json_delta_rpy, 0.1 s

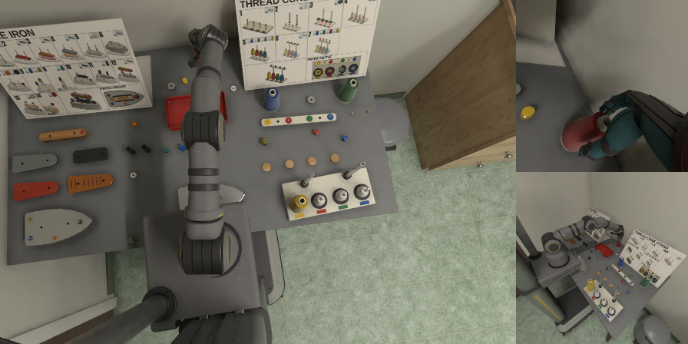R 691 -23 82, 0 0 -100, 91 41 0, 62, tips 13 2 105, 17 77 106, 4 77 106. Base. Camera 64 -116 1095, 19 -3 -98, -15 -99 0

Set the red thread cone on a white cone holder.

{"arm": {"position": {"x": 0.1, "y": 0.3, "z": -1.0}, "grip": 0.59, "thumb": {"thumb_x": 0.0, "thumb_y": 5.1, "thumb_z": 0.0}, "index": {"index_x": 0.0, "index_y": -4.6, "index_z": 0.0}, "middle": {"middle_x": 0.0, "middle_y": -4.7, "middle_z": 0.0}}}
